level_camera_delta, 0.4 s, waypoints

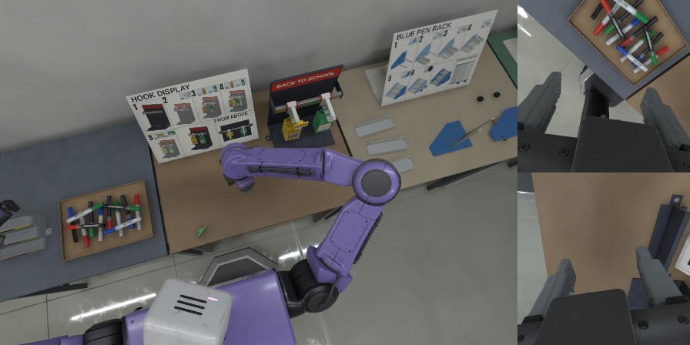R -55 901 254, 0 100 2, -52 -2 85, 72. L -618 738 85, 0 100 0, 63 0 77, 94. Base. Camera 1919, 0 95 30, 100 0 0

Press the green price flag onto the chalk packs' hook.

R411550418499568502500 L499500500500500500500 B500500500
